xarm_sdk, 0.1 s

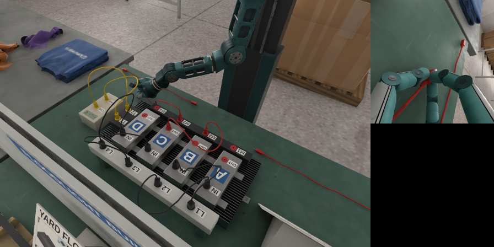R 278 -391 34, -20 -80 -57, -91 -6 41, 5, tips 0 -14 152, 3 2 150, -13 8 151. Base. Camera 902 279 769, -57 -36 -74, -56 83 3
arm.set_servo_cartesian([277.8, -391.4, 34.1, 144.7, -45.5, -59.2])
arm.set_gripper_position(31)
arm.move_thumb(0.0, -14.3, 151.7)
arm.move_index(3.1, 1.8, 150.0)
arm.move_middle(-13.1, 7.6, 151.4)
base.move(0.0, 0.0, 0.0)

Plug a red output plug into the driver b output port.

arm.set_servo_cartesian([279.5, -383.1, 45.9, 144.6, -45.5, -59.2])
arm.set_gripper_position(0)
arm.move_thumb(0.0, -10.1, 149.6)
arm.move_index(2.1, 0.8, 149.8)
arm.move_middle(-7.1, 3.6, 148.4)
